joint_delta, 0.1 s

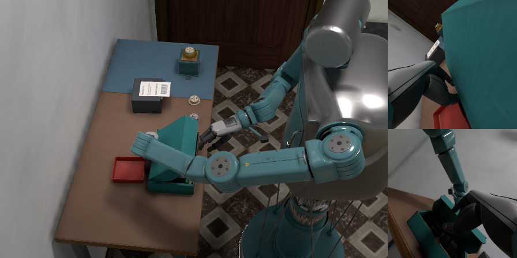R joints 18 19 -62 127 -30 -59 48, 398 34 984, 55 26 -79, 71 36 61, 14, tips 15 26 124, 15 67 126, 6 44 74. L joints 72 6 -77 38 101 -56 -71, 588 20 899, 11 0 -99, -5 100 0, 13, tips 14 -28 125, 15 -67 125, 7 -43 72. Torso joints 370. Base. Camera 349 962 2213, 6 -63 -77, -100 -9 0

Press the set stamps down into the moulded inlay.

R507511489490495517510500t500500500i501500500m500500500 L500502499504499501502499t501500499i500500500m500500500 B500500500
